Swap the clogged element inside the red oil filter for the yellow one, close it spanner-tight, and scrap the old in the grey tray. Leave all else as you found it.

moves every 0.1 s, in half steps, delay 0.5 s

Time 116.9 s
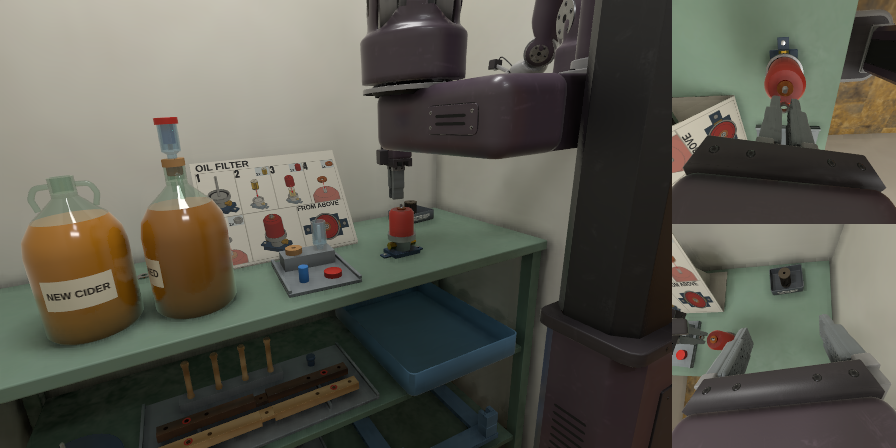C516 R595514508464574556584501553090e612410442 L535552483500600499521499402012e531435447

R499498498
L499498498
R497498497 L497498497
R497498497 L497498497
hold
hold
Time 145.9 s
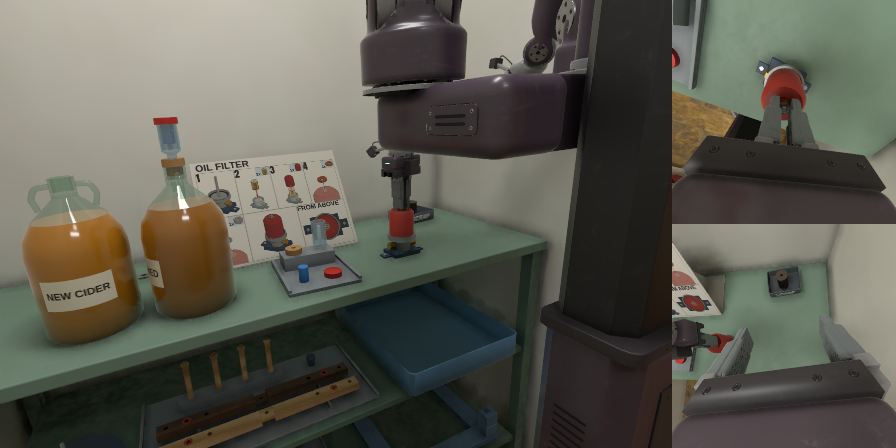C516 R595514508465574557585500553090e612410442 L538559484500600500587500549013e534442449

L499498498500500500510
L499498498500500500509
hold
hold
L499498496501494502500
Re500500500 L499498496501462502500e502496506
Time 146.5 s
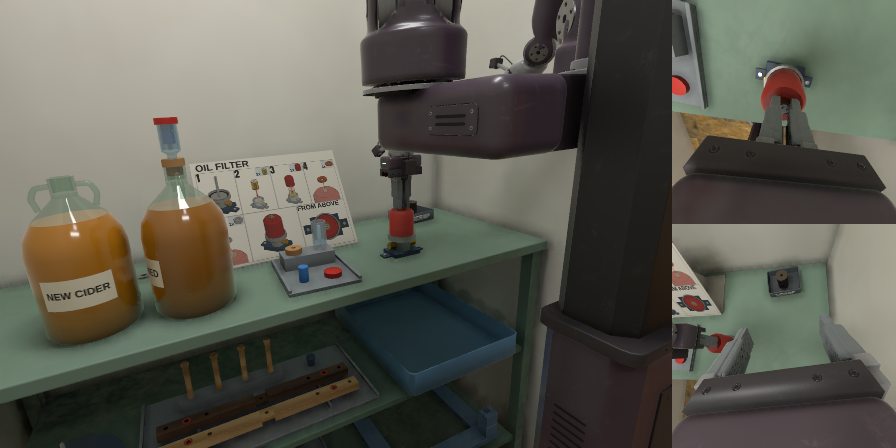C516 R595514508465574557585500553090e612410442 L538559484500600500591500540012e534442449

L500498497500428500500
L500500497500412500500
L499498498500408500500
L500498497500408500500
L499498496500414500479
L500498497500442500500
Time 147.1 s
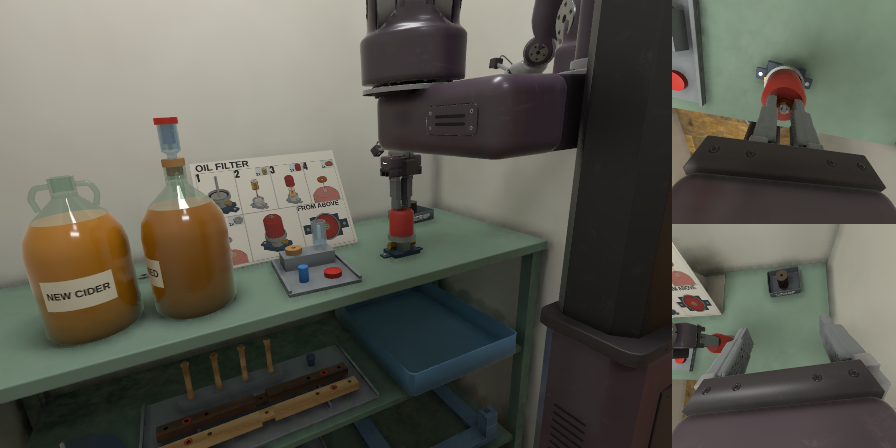C516 R595514508465574557585500553090e612410442 L538558484500600500582500557021e534441449

L499498498500480500500
L499498498500532500500
L499498498500572500500
L499498498502592499500
L500498497502596499500
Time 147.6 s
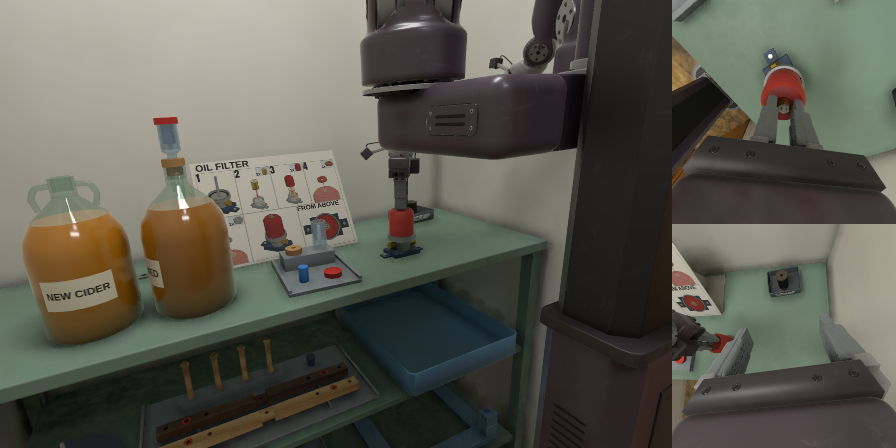C516 R595514508465574557585500553090e612410442 L538559484500600500522500597013e534441449

L500498497502596499500
L500498497500590500500
L499498498500556500500
L499498498500520500500
hold
